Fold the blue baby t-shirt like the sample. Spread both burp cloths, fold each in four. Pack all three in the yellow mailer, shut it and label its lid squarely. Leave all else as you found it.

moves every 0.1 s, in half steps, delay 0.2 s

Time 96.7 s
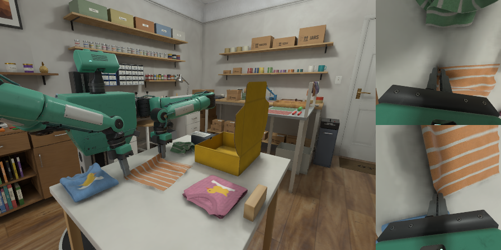C515 R436596424521598496577481439002e378504356 L469594465504600497578495438008e531529532

hold
R499500498500500500515 L499498498500500500517
hold
hold
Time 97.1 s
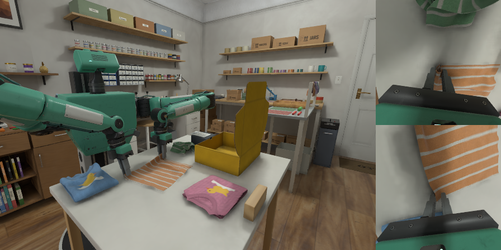C515 R436596424522597495576480439015e378504356 L469594465504600497578495438017e531529533

hold
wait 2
R498492501 L498492501
R498480501e490484504 L498480501
R497464503e484478503 L497466500
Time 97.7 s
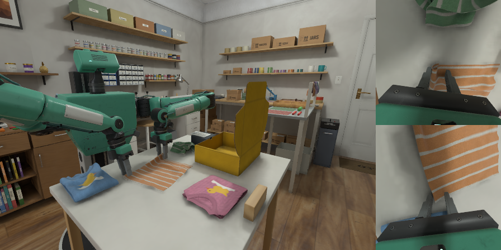C515 R436596424522597495576480439030e378504356 L469594465504600497578495438034e531529533

R497450503e479474503 L499452498
R497450500e477472504 L500450497
R497460500 L502458499
R503472497501500502500 L505472496
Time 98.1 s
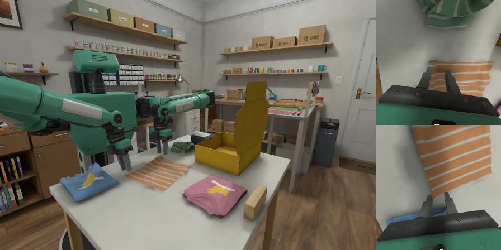C515 R436591424522597495576480439030e375500357 L469589465504600497578495438034e531525533

R513486494502496506500 L511488491500496500500
R528496484501494510500 L521498484501492502500
R543500476501494510500 L534500478501492502500
R559500470501494510500 L545500472501492502497
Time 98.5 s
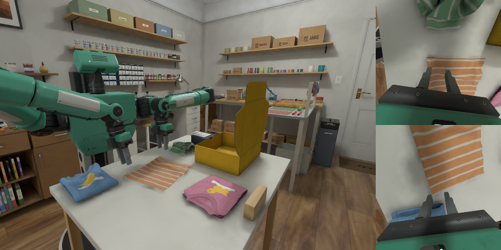C515 R438583423520598496577482440030e373497357 L471582464504600496579495438034e530523535

R568500465501494510500e532516504 L549500468501494502500
R574500460501492510500e538518507 L554502464501494502500
R577500457502492509500e539522508 L556502464501492502500
R574502460502494509500 L555500466500492500500
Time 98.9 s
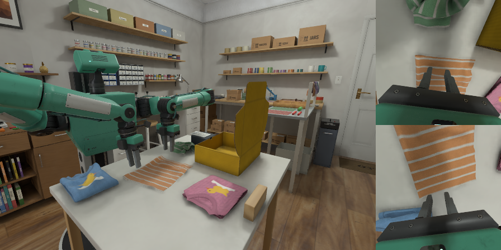C515 R449584417512599498581489443030e378500358 L480582458502600498582497443031e530524536

R566500464499494508500 L549500468500492500500e501500492
R556500470499494508500 L542500472500492500500e499496487
R544500475499494508500 L533502480501494502500
R530504482501494507500 L522506486501496502500
